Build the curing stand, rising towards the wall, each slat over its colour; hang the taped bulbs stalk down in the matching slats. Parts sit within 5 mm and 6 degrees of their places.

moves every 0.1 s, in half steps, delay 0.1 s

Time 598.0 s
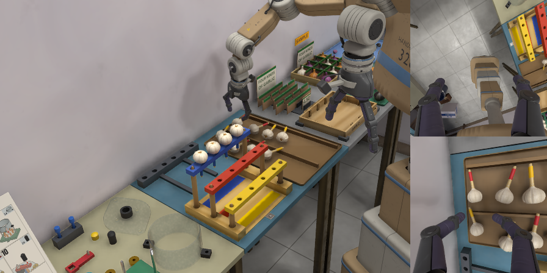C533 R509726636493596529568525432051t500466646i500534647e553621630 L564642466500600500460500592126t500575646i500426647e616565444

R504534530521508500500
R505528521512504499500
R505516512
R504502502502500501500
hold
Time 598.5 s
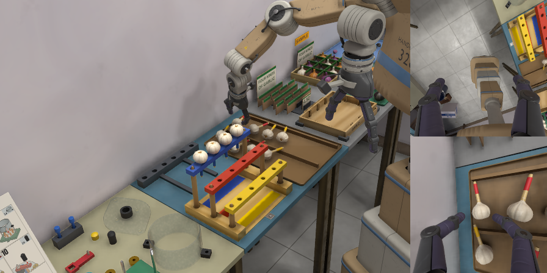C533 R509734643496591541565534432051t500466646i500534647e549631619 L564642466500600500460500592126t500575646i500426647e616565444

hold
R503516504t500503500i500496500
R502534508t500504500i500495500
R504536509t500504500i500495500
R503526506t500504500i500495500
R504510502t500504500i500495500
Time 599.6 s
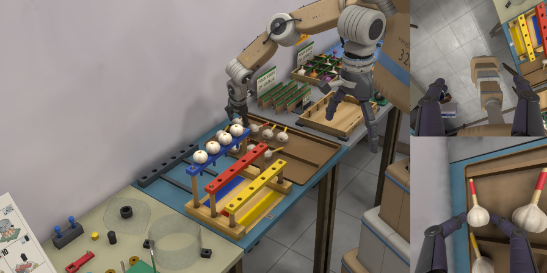C533 R508742645496591542565534432037t500472646i500526646e550639614 L564642466500600500460500592126t500575646i500426647e616565444

hold
Rt500512497i500484496
R504492497
R503478499
R504460500
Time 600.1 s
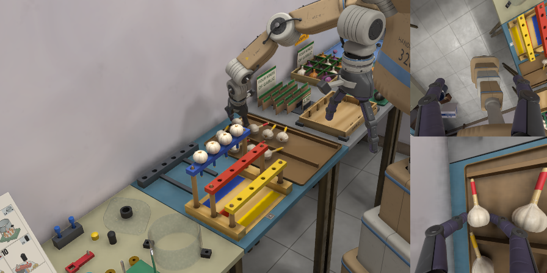C533 R508742645496591542565534432035t500474646i500525647e550638615 L564642466500600500460500592126t500575646i500426647e616565444

R512436495496502503500
R520416488490502506500
R527394476482502513500
R529382459473504520500
R526384439468504521500
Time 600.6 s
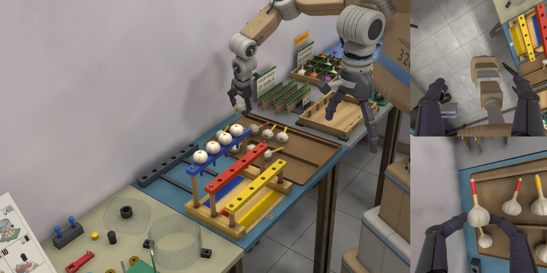C533 R512721641489594533562532428035t500474646i500525647e555622632 L564642466500600500460500592126t500575646i500426647e616565444

R523394424468504521500
R519404410468504521500
R516414399467504523500
R511428390468504521500
R510438385468502521500
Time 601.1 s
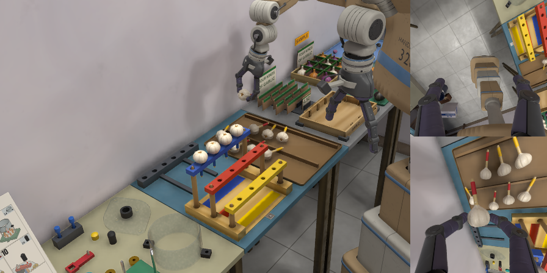C533 R516695617468595506553522418035t500474646i500525647e572613650 L564642466500600500460500592126t500575646i500426647e616565444

R505448380466502520500
R503454377465504522500
R500462373467504523500
R498468372468502521500
R495476370465502522500
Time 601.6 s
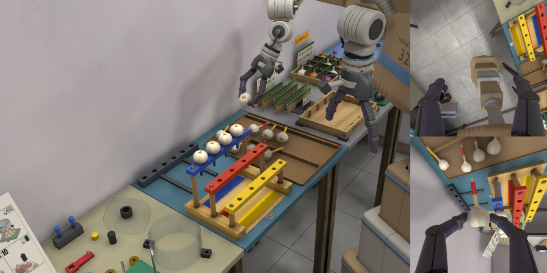C533 R515683584449584481547508412035t500474646i500525647e570612648 L564642466500600500460500592126t500575646i500426647e616565444

R490482370467502523500e447508455
R486488370467502523500e446514444
R482494372467502523500
R477504374467502523500
R470510375467504523500
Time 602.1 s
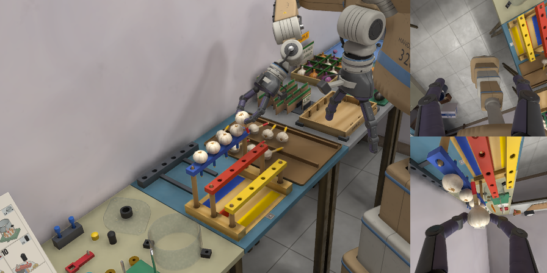C533 R510680549433562460545491411035t500474646i500525647e556616634 L564642466500600500460500592126t500575646i500426647e616565445

R458520384469504524500e468582417
R452528404472504523500e477578413
R447532430475502521500e485564422
R448532454483500516500
R458526477490500510500
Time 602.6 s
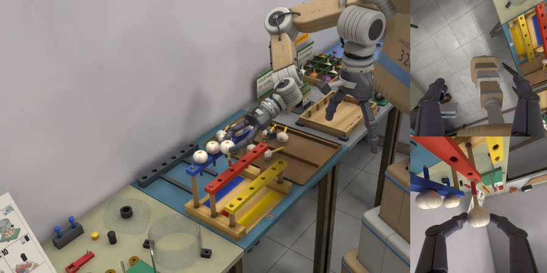C533 R497687523422538449545476414035t500474646i500525647e548635613 L564642466500600500460500592126t500575646i500426647e616565445

R472520492
R487512500
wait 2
R503496499
R503498499
R504504497502500505500
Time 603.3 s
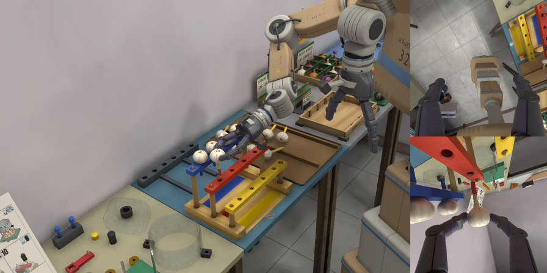C533 R491691521421534448546475414035t500474646i500525647e548639608 L564642466500600500460500592126t500575646i500426647e616565445

R505512496502500508500
R506518497503500506500
R505522498
R504532500501500503500
R502540501
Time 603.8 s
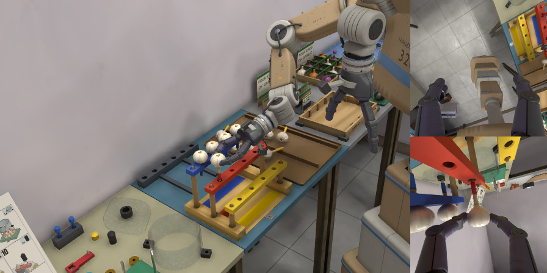C533 R491695520420531449547479414035t500474646i500525647e549643605 L564642466500600500460500592126t500575646i500426647e616565445

R503542499
R503542499
R505534498e507518479
R504522500
hold
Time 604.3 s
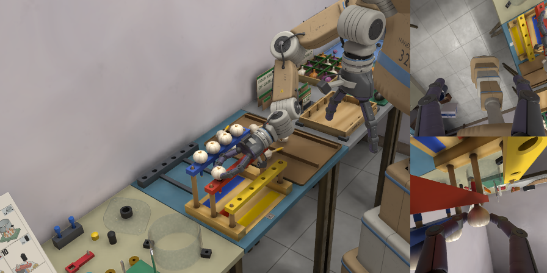C533 R491707520420531449547479414035t500474646i500525647e551649600 L564642466500600500460500592126t500575646i500426647e616565445

R504502500
hold
hold
R503496499500500500500
hold
hold
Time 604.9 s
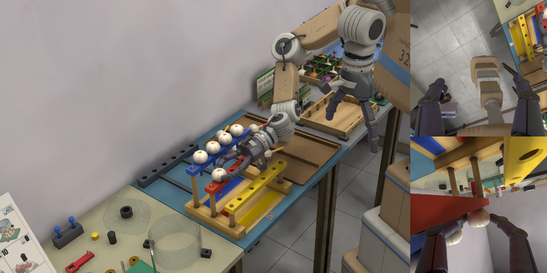C533 R491708520420530449547479414035t500474646i500525647e552650600 L564642466500600500460500592126t500575646i500426647e616565445

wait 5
Rt500507498i500488496
Rt500502499i500496499
Rt500499500i500501500
Rt500497500i500503500
Rt500495500i500506500
Rt500492500i500508500
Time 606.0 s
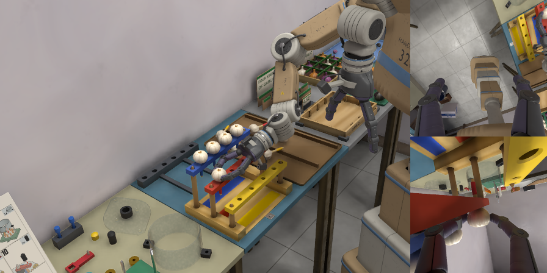C533 R491708520420530449547479414039t500472646i500527647e552650600 L564642466500600500460500592126t500575646i500426647e616565445

Rt500495500i500506500
Ri500503500
hold
hold
R506494501
R514486508
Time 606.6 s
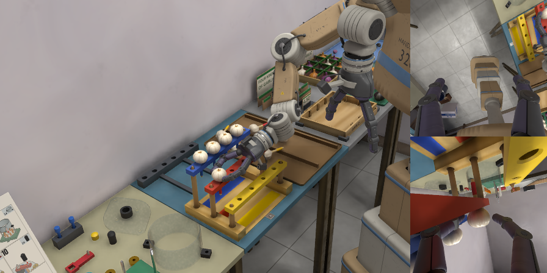C533 R491708520420530449547479414052t500465646i500534647e552650600 L564642466500600500460500592126t500575646i500426647e616565445

R523474517503500499500
R529458522
R530444530503500495500
R528430545512498482500
R528424558522494471500e491386593
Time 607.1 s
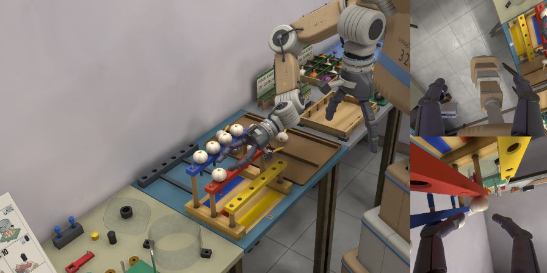C533 R496700526420533450546479414052t500465646i500534647e551644608 L564642466500600500460500592126t500575646i500426647e616565445

R532432576525492466500e504378593
R533448590526492464500e520396581
R531470603530494462500e525418563
R530486618534494457500e528432549
R530504625536496454500e525450538
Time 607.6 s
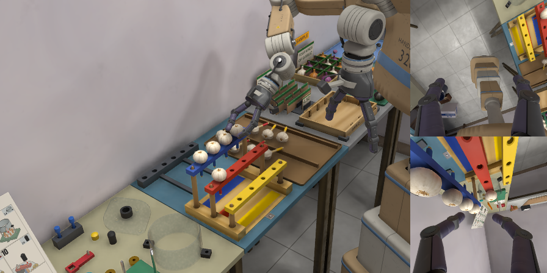C533 R504686544435561454546484413052t500465646i500534647e554618631 L564642466500600500460500592126t500575646i500426647e616565445

R530522625535496453500e521468525
R530540618535494453500
R527558610535494453500
R521570595534496454500
R521586584535494455500
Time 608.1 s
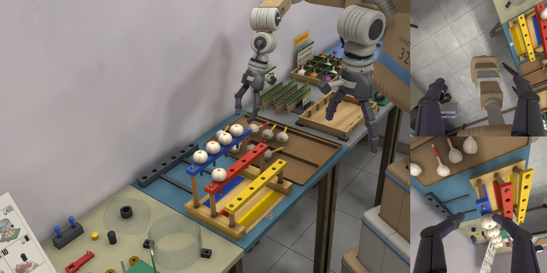C533 R513695579473594477547492412052t500465646i500534647e559611638 L564642466500600500460500592126t500575646i500426647e615565444

R517598566534494457500
R513604548532494458500e437540389
R511598531529496463500
R506584519524496472500
R505564507517496482500
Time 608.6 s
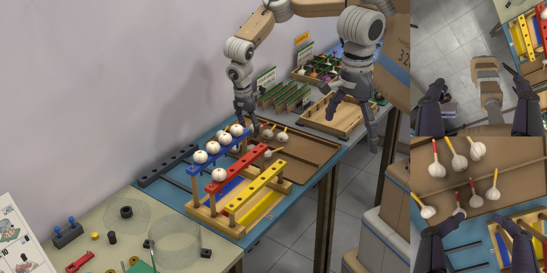C533 R517722596513599505550498413052t500465646i500534647e545620615 L564642466500600500460500592126t500575646i500426647e616565444

R504544502509498491500
R504524502
R504508502
hold
hold
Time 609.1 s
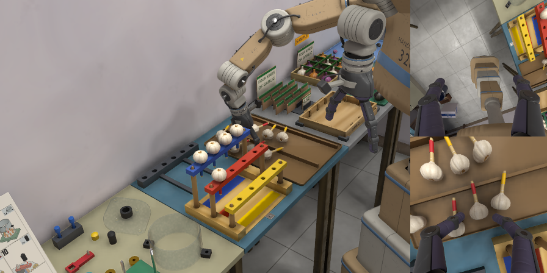C533 R518734598523596513551499414052t500465646i500534647e543631599 L564642466500600500460500592126t500575646i500426647e616565445

hold
hold
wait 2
R506494501
hold
R504496500
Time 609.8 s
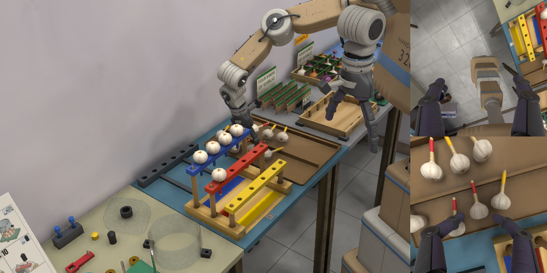C533 R518734598522597513551500414052t500465646i500534647e543631600 L564642466500600500460500592126t500575646i500426647e616565444

hold
R505500498t500505500i500495500
R509518500
R510536503i500495500
R510534503t500505500i500495500
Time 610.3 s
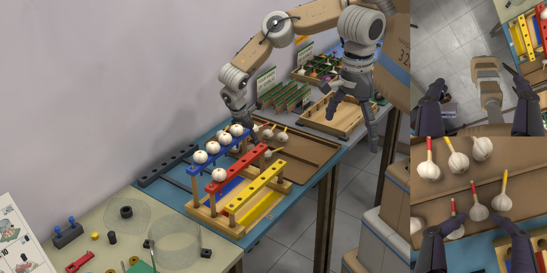C533 R518737598523597513551500414044t500470646i500530647e544632599 L564642466500600500460500592126t500575646i500426647e616565444

R509524500i500495500
R507512499t500505500i500495500
Rt500502500i500497499
Rt500506498i500490497
Rt500510497i500484495
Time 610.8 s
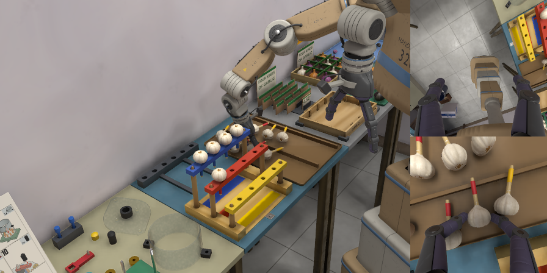C533 R519742598522597513551500414039t500472646i500528647e545638596 L564642466500600500460500592126t500575646i500426647e616565445

Rt500511497i500483495
Rt500511497
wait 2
R504490500
R504476500
R505458498499500502500
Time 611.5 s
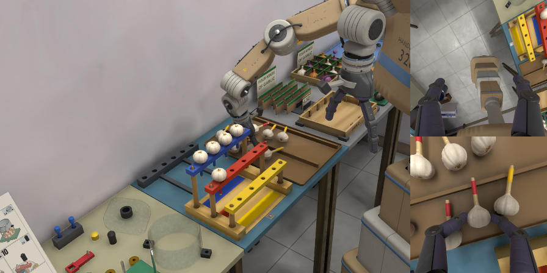C533 R519742598522597513551500414036t500473646i500526646e545637596 L564642466500600500460500592126t500575646i500426647e616565445

R511436497494500508500
R514418494486502517500
R517400486476504528500
R514390474468506535500
R513392459466506538500
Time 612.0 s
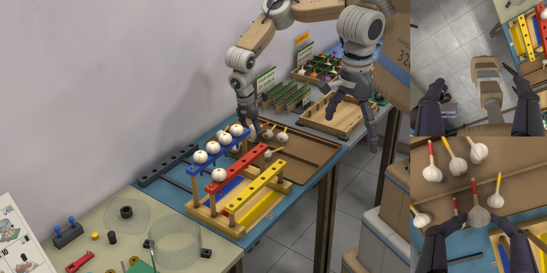C533 R520724597509600503550498413036t500473646i500526646e548622621 L564642466500600500460500592126t500575646i500426647e616565444

R511398447467504537500
R506406433466504538500
R502416424466504538500
R497428417466504538500
R493438408466504538500
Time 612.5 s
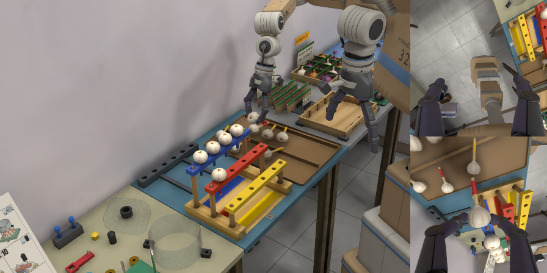C533 R520698581472592474548490413036t500473646i500526646e565614644 L564642466500600500460500592126t500575646i500426647e616565444

R489450403466504538500
R485460397463504539500
R482474395463504539500
R477486395465504540500
R469500402468506539500e456582433
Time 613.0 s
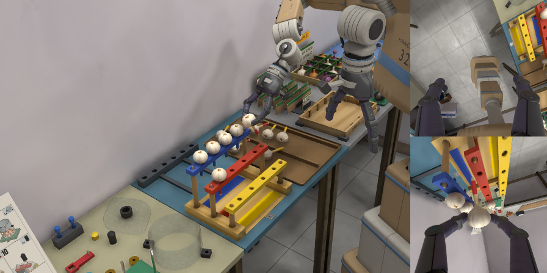C533 R515686557444567452550481415036t500473646i500526646e564620643 L564642466500600500460500592126t500575646i500426647e616565445

R463512412468506538500
R463522434474504531500
R465530452480504525500
R472528471488502518500
R482522488494500511500
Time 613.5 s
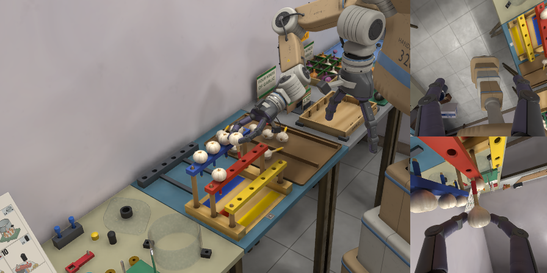C533 R505687534426532442552474419036t500473646i500526646e556641625 L564642466500600500460500592126t500575646i500426647e616565445

R491512495
hold
hold
hold
hold
hold
